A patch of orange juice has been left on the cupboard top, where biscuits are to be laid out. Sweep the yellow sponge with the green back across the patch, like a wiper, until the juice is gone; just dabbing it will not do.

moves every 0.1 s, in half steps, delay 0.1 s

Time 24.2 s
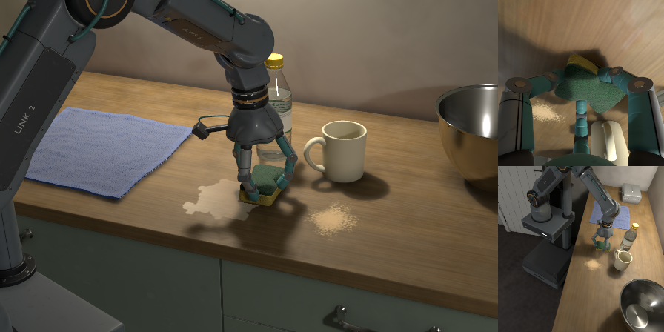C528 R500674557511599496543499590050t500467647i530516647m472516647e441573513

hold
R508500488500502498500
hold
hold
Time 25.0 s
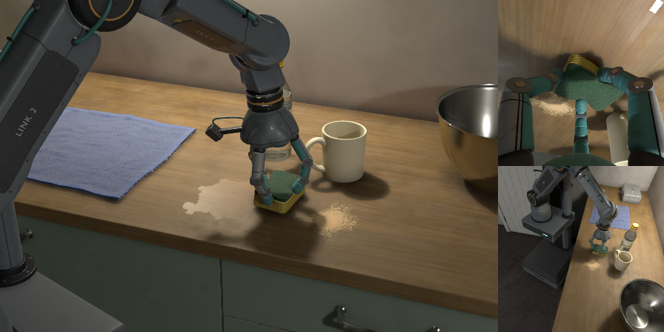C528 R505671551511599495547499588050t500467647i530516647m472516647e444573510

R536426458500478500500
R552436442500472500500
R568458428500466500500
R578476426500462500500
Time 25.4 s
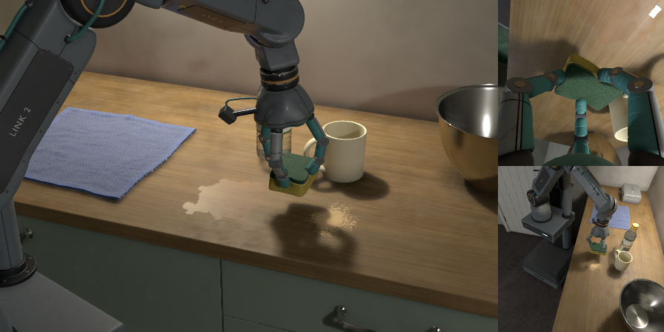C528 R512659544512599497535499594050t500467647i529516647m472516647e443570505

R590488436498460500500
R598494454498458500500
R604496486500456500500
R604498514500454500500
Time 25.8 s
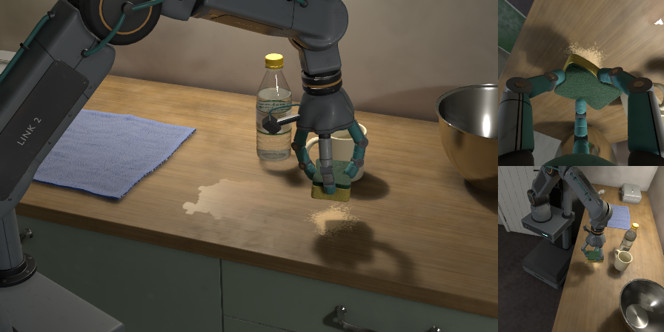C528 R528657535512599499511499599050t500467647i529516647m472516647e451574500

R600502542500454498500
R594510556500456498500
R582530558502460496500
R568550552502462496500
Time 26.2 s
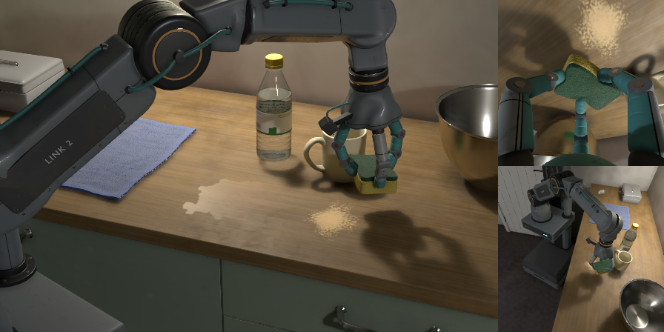C528 R546658542511599502484500599050t500467647i529516647m472516647e466591505

R546562538502466496500
R528564522502472498500
R514552510500480498500
R506538502500488500500
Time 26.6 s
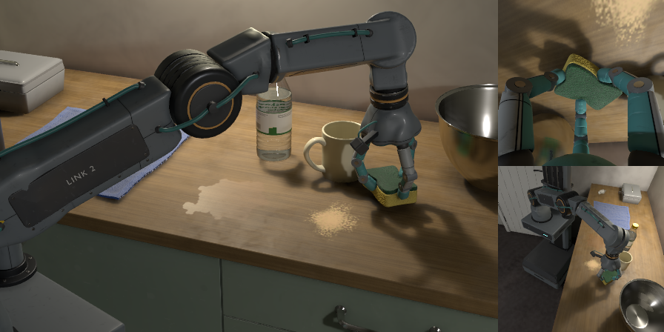C528 R553669549511599505465499593050t500467647i529516647m472516647e475610510

hold
R500506500
R498502500
hold
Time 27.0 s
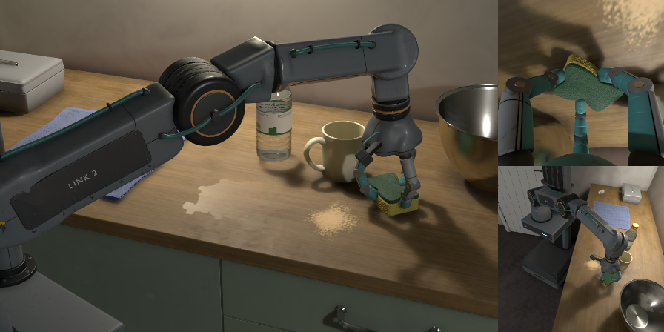C528 R554673549511599506461499592050t500467647i529516647m471516647e476614510

hold
Rt500502500m504499499
R498498498t500495500i502502500m497502500
Rt500482501i514509501m485509501
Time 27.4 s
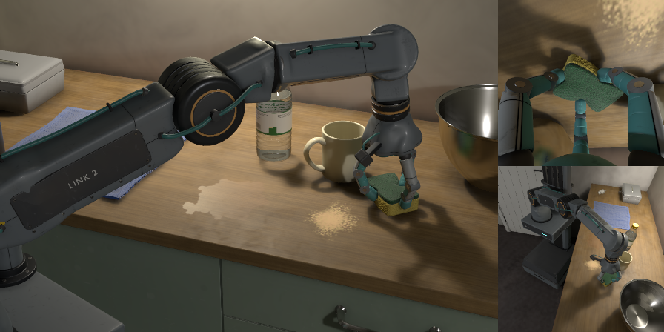C528 R554673549511599506461499592051t500467647i529516647m471516647e476613510

R498494498t500475500i521513500m478513500
R496482498t500480499i520512498m480513499
R492466496500500498500i512507498m489508498
R486444492i505503499m496503499
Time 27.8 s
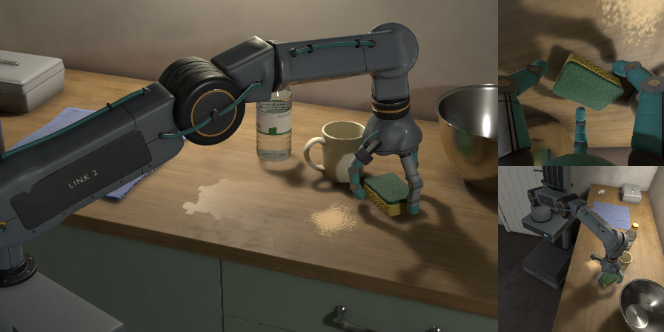C528 R554671549511599506461499592100t500442647i550529647m450529647e476613510

R480426490500500500500
R472414486
R464410482
R458412480
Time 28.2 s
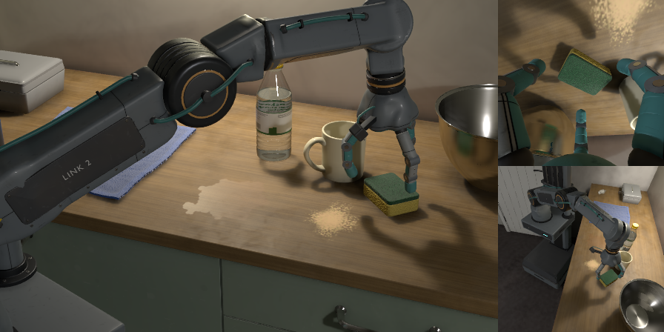C528 R551659547512599506461499592105t500440646i553530647m448530647e474606509

R458420478
R464438482
R474456486
R484476492
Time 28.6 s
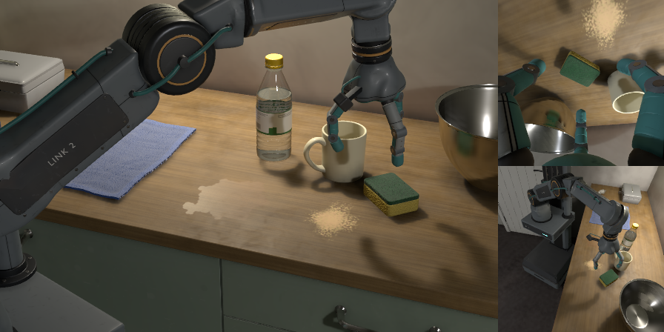C528 R544646544512599506461499592105t500440646i553530647m448530647e467593506

R492488496
hold
hold
hold
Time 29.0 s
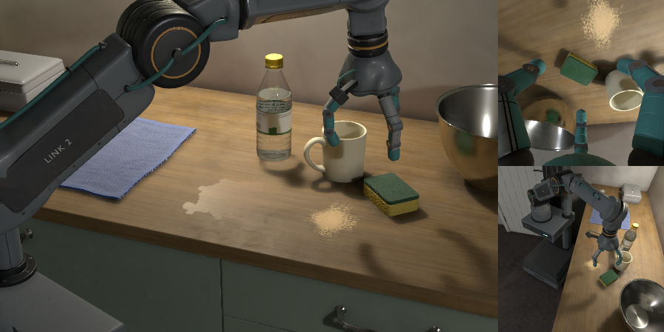C528 R543644544512599506461499592105t500440646i553530647m448530647e465590505

hold
hold
hold
hold
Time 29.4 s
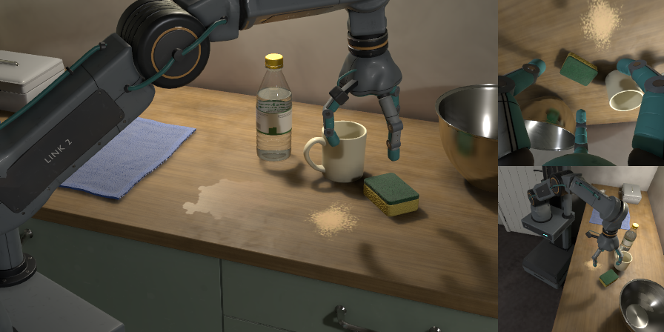C528 R543644544511599506461499592105t500440646i553530647m448530647e465590505

hold
hold
hold
hold
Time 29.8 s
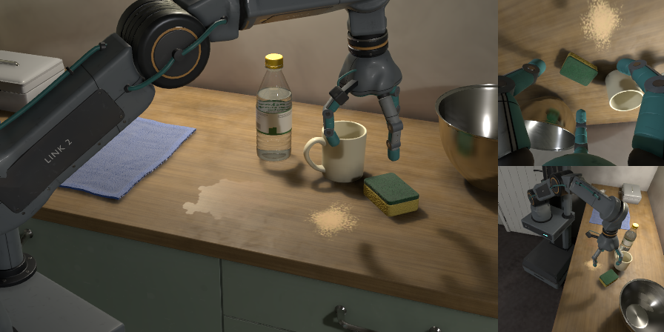C528 R543644544511599506461499592105t500440646i553530647m448530647e465590505

hold
hold
hold
hold
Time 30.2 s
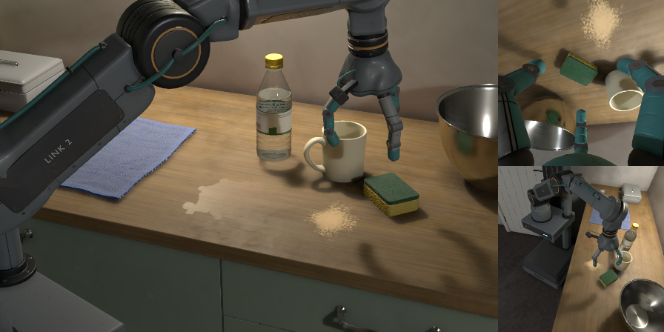C528 R543644544511599506461499592105t500440646i553530647m448530647e465590505

done
